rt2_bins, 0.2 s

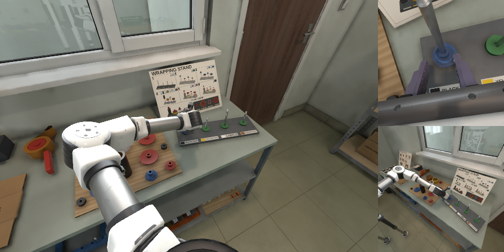R 864 155 76, 60 25 -76, 40 -91 1, 42. Base. Camera 251 16 660, 72 15 -67, 20 -98 0

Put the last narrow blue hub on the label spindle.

0 101 133 134 129 128 121 158 128 128 128
